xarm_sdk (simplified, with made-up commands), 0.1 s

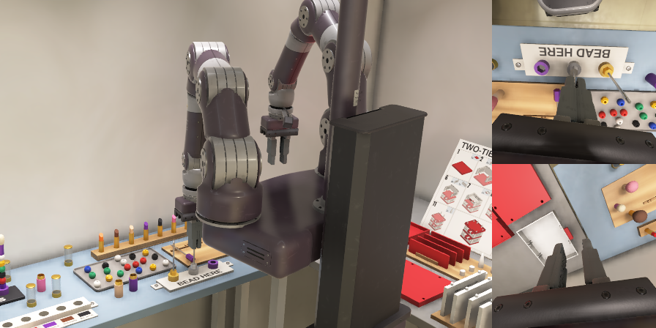R 387 -337 241, 0 0 -100, 41 91 0, 26. L 362 -6 94, -1 1 -100, 27 96 0, 3. Base. Camera -883 1168 902, 64 -69 -33, -72 -69 5
right.set_servo_cartesian([387.2, -337.3, 241.2, 180.0, -0.2, 155.5])
right.set_gripper_position(232)
left.set_servo_cartesian([362.3, -6.1, 93.8, 179.7, -0.4, 164.1])
left.set_gripper_position(27)
base.move(0.0, 0.0, 0.0)

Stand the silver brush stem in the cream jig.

right.set_servo_cartesian([388.0, -334.0, 239.7, 180.0, -0.3, 155.8])
left.set_servo_cartesian([362.4, -6.3, 94.1, 179.8, -0.3, 164.1])
left.set_gripper_position(0)
